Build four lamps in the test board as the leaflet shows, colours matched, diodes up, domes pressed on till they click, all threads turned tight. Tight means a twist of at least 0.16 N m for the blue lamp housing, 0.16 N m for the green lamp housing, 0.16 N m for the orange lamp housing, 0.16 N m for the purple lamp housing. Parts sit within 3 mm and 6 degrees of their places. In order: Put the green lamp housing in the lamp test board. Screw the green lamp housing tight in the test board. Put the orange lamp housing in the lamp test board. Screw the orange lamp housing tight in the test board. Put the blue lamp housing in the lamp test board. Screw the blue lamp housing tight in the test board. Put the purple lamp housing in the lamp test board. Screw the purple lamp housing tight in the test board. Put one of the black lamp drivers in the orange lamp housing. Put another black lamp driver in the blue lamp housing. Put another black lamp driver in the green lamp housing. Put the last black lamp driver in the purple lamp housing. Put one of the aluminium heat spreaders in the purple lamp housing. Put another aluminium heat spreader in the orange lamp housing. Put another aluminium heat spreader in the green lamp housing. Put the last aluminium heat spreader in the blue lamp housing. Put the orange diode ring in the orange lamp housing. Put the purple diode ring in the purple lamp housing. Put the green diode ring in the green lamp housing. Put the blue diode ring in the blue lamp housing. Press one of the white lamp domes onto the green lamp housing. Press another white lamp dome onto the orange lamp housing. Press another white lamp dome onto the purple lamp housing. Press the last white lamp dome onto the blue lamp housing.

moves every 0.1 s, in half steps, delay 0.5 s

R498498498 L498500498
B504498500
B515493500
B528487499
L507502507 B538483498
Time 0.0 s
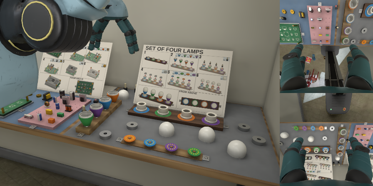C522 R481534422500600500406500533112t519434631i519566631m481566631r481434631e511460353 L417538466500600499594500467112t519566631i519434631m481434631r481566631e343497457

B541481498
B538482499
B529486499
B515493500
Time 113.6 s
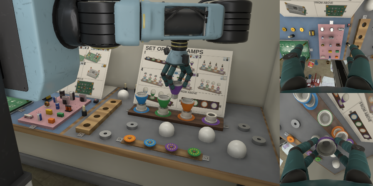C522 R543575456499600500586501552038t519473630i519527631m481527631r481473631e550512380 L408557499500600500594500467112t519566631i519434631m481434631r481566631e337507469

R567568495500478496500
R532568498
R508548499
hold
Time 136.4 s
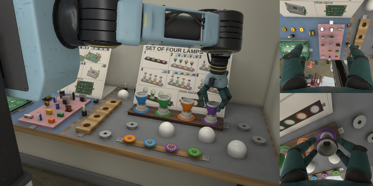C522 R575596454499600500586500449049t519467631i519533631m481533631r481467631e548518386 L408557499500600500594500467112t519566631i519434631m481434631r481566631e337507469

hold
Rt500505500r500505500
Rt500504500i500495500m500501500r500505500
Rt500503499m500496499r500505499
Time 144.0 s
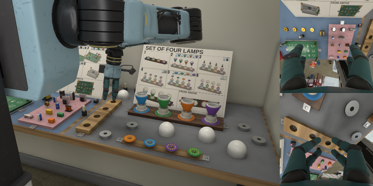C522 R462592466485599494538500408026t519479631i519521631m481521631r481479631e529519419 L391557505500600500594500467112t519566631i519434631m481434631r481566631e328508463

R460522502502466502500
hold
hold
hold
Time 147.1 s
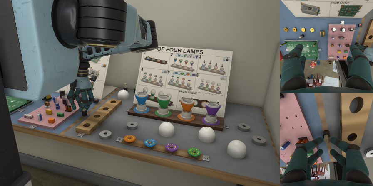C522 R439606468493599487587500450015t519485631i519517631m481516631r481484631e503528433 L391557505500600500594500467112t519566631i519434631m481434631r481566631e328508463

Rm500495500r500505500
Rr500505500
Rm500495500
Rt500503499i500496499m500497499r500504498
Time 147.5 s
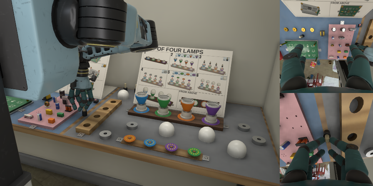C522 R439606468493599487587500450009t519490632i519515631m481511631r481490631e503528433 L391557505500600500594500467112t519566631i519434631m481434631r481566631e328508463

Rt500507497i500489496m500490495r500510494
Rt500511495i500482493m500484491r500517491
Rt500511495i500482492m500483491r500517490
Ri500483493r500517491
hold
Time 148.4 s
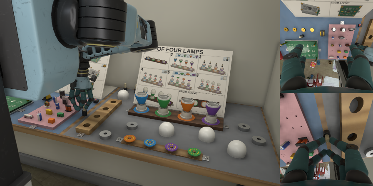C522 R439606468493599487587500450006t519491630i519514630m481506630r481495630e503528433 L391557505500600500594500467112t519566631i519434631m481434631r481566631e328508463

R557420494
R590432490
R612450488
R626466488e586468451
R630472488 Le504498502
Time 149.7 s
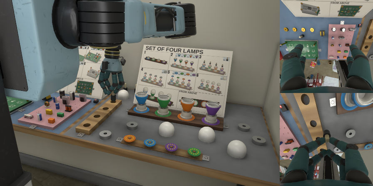C522 R477585465492599488587501450006t519491630i519514630m481506630r481495630e534514415 L391557505500600500594500467112t519566631i519434631m481434631r481566631e328508463

R630476486
R630474488
R630474488
R628476488
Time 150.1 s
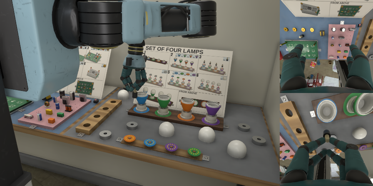C522 R500581463491599487587501450006t519491630i519514630m481506630r481495630e542512403 L391557505500600500594500467112t519566631i519434631m481434631r481566631e328508463

R628486488e506494479
R620500487e503496488
R592522490
R557538492
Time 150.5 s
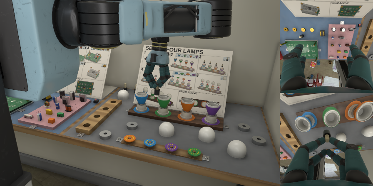C522 R525576461491599487587501450006t519491630i519514630m481506630r481495630e546511393 L391557505500600500594500467112t519566631i519434631m481434631r481566631e328508463

R525534497
hold
hold
R498500498
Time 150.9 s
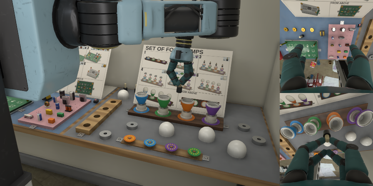C522 R544575459491599487587501450006t519491630i519514630m481506630r481495630e548511390 L391557505500600500594500467112t519566631i519434631m481434631r481566631e328508463

hold
hold
hold
hold
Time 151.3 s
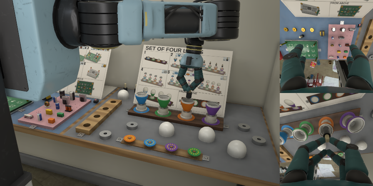C522 R549580459492599487587500450006t519491630i519514630m481506630r481495630e547512390 L391557505500600500594500467112t519566631i519434631m481434631r481566631e328508463

R496498500
hold
hold
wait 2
R498512498
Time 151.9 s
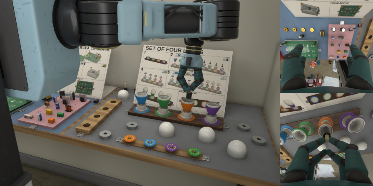C522 R549580459492599487587500450006t519491630i519514630m481506630r481495630e547512390 L391557505500600500594500467112t519566631i519434631m481434631r481566631e328508463

R498526498
R498538498
R498542498
R498540500
R498536498
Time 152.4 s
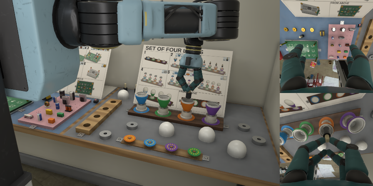C522 R549581459492599487587500450006t519491630i519514630m481506630r481495630e547512391 L391557505500600500594500467112t519566631i519434631m481434631r481566631e328508463

R498524498
hold
hold
hold
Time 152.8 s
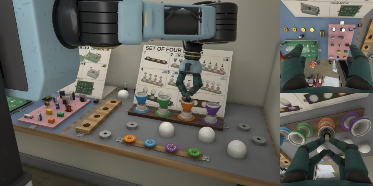C522 R549589459492599486587500450006t519491630i519514630m481506630r481495630e547515392 L391557505500600500594500467112t519566631i519434631m481434631r481566631e328508463

hold
Rt500505498i500491497m500492496r500509496
Rt500500499i500499500m500499500r500499500
Rt500498500i500502500m500502500r500498500
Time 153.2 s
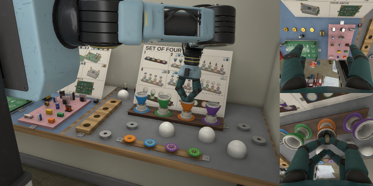C522 R549591459492599487587500450006t519491630i519514630m481506630r481495630e547516392 L391557505500600500594500467112t519566631i519434631m481434631r481566631e328508463

Rt500496500i500504500m500504500r500496500
Rt500493501i500508500m500510500r500490500
Rt500492501i500508500r500490500
Rt500495500i500503500
Rt500498500i500497500m500504500r500495500
Ri500496500
hold
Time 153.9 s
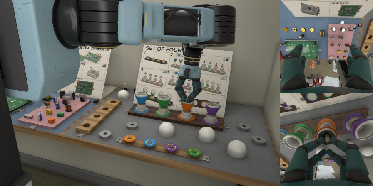C522 R549591459492599487587500450015t519487630i519518631m481510631r481491631e547516392 L391557505500600500594500467112t519566631i519434631m481434631r481566631e328508463

hold
R498484498509500495500
R498464498517500490500
R498442496521500488500
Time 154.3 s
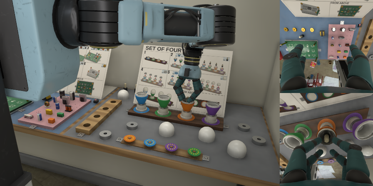C522 R549591459492599487587500450021t519482631i519519631m481517631r481483631e547516392 L391557505500600500594500467112t519566631i519434631m481434631r481566631e328508463

R499428494519500488500
R498432496513500493500
R498446498
R498468500
R500486500500500500500
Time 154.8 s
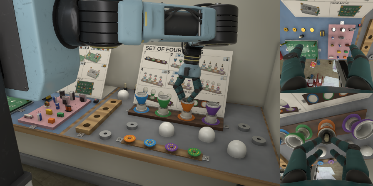C522 R549586459497600494587500450020t519482631i519518631m481518631r481482631e548514387 L391557505500600500594500467112t519566631i519434631m481434631r481566631e328508463

hold
hold
hold
R498498498
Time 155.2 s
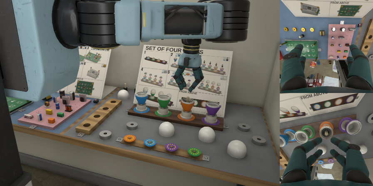C522 R549576459500600500587500450020t519482631i519518631m481518631r481482631e549511382 L391557505500600500594500467112t519566631i519434631m481434631r481566631e328508463

B501499499
B507495490
B518488473
B529480455
B537473443
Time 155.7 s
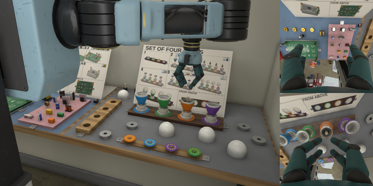C522 R549576459500600500587500450020t519482631i519518631m481518631r481482631e549511382 L391557505500600500594500467112t519566631i519434631m481434631r481566631e328508463

B540471439
R504502496 B538472442
B531477452
B521485469
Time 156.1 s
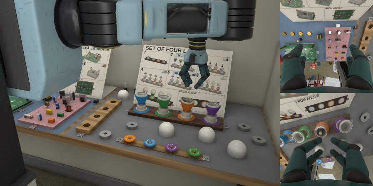C522 R560575454501600500583500444020t519482631i519518631m481518631r481482631e557511378 L406557512501600500592499460112t519566631i519434631m481434631r481566631e342508474

B509495487
hold
hold
hold
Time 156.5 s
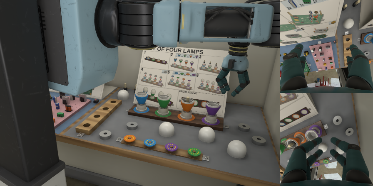C522 R591577440499600500572500431020t519482631i519518631m481518631r481482631e572511365 L449557523499600500584500445112t519566631i519434631m481434631r481566631e376508496

hold
hold
hold
hold
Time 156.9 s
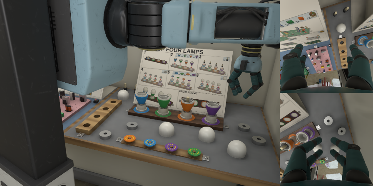C522 R592575437500600500571500429020t519482631i519518631m481518631r481482631e574511363 L452557524500600500582500443112t519566631i519434631m481434631r481566631e380508499

hold
hold
hold
hold
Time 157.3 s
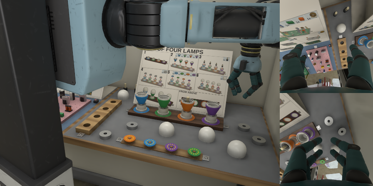C522 R594576438500600500571500429020t519482631i519518631m481518631r481482631e574511364 L454557524500600500582500443112t519566631i519434631m481434631r481566631e381508499

L496500498t500499500i500501500m500501500r500499500
L476506495t500488500i500512500m500512500r500488500
L450516494
L419528491500498500500t500489500i500511500m500511500r500489500
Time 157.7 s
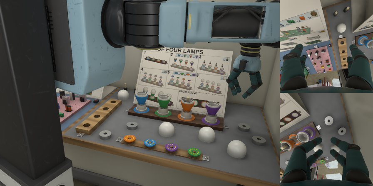C522 R593576438500600500571500429020t519482631i519518631m481518631r481482631e574511364 L453557524500600500582500443112t519566631i519434631m481434631r481566631e381508499

L394536490t500489500i500511500m500511500r500489500
L381542489500496500500t500489500i500511500m500511500r500489500
L377542488t500489500i500511500m500511500r500489500
L377544486t500489500i500511500m500511500r500489500
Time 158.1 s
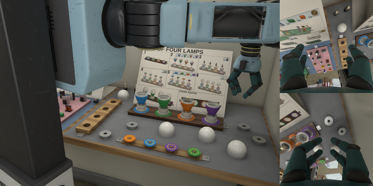C522 R593576438500600500571500429020t519482631i519518631m481518631r481482631e574511364 L450558523500600500582500443099t519557632i519442632m481442632r481558632e378509498

L379542487498498502500t500489500i500511500m500511500r500489500
L377544486498496502500t500489500i500511500m500511500r500489500
L377544486t500488500i500511500m500511500r500489500
L377544486500496502500t500488500i500512500m500512500r500488500e451500418
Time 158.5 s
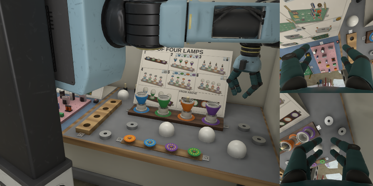C522 R593576438500600500571500429020t519482631i519518631m481518631r481482631e574511364 L431565522501600501583500445075t519545631i519454631m481454631r481546631e362511487

L377542486t500489500i500512500m500512500r500488500e458500421
L377542488t500494500i500506500m500506500r500493500e464500424
L379542488500498500500t500497499i500506499m500506499r500494499e472498426
L379542487500496500500t500496499i500505499m500505499r500495499
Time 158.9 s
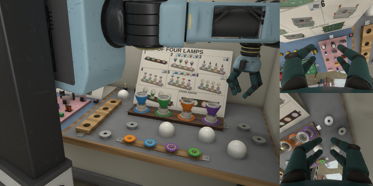C522 R593576438500600500571500429020t519482631i519518631m481518631r481482631e574511364 L410573520501600500584499446050t519532631i519465632m481465632r481535632e350511472

L377542486t500493498i500512497m500512497r500489497
L377542486t500498499i500503499m500503499r500497499
L377544486502498502500t500502500i500500501m500500501r500500501e491500457
L379544488502496502500t500504501r500503501
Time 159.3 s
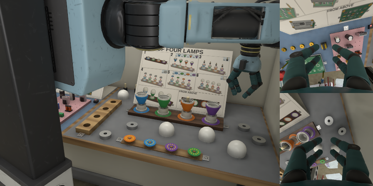C522 R593576438500600500571500429020t519482631i519518631m481518631r481482631e574511364 L388580518501600500585499447030t519522631i519475632m481475632r481525632e343511458

L384546489
L409546490i500499500m500499500
L437544491
L466530494
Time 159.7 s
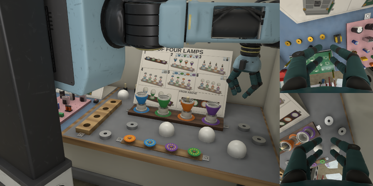C522 R593576438500600500571500429020t519482631i519518631m481518631r481482631e574511364 L367588516501600500586499449021t519518630i519481630m481481630r481519630e340510448

hold
hold
hold
hold
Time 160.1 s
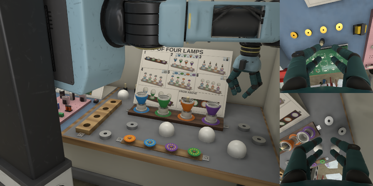C522 R593576438500600500571500429020t519482631i519518631m481518631r481482631e574511364 L350596515501600500587500450025t519521631i519479631m481479631r481521631e340510445

hold
hold
L496516500
L492532499e501510512
Re502504500 L492544499e502514518
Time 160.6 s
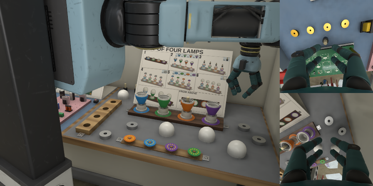C522 R593576438500600500571500429020t519482631i519518631m481518631r481482631e574511364 L348598515500600500587500450025t519521631i519479631m481479631r481521631e340511446

L496544498e504514517
L498530498500500500500
hold
hold
Lt500496500i500505500m500505500r500496500
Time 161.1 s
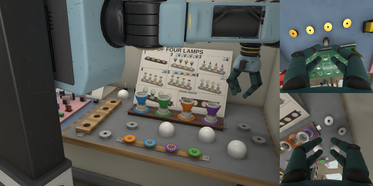C522 R593576438500600500571500429020t519482631i519518631m481518631r481482631e574511364 L347603515500600500587500450025t519521631i519479631m481479631r481521631e340512447

hold
Lt500496500r500496500
Lt500496500i500505500m500505500r500496500
Lt500496500i500505500m500505500r500496500
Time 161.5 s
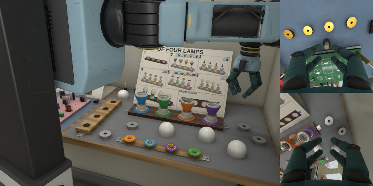C522 R593576438500600500571500429020t519482631i519518631m481518631r481482631e574511364 L347607515500600500587500450025t519521631i519479631m481479631r481521631e341513449

Lt500496500i500505500m500505500r500496500
Lt500496500i500505500m500505500r500496500
Lt500495500i500505500m500505500r500496500
Lt500501500i500500499m500505500r500496500
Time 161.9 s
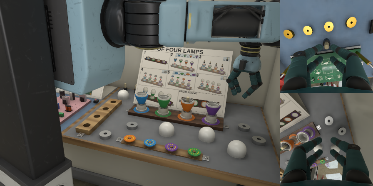C522 R593576438500600500571500429020t519482631i519518631m481518631r481482631e574511364 L347607515500600500587500450015t519516631i519485631m481485631r481516631e341513449

Lt500501500i500500499m500505500r500496500
Li500500499m500505500r500496500
Lr500496500
Lt500499500m500501500r500500501
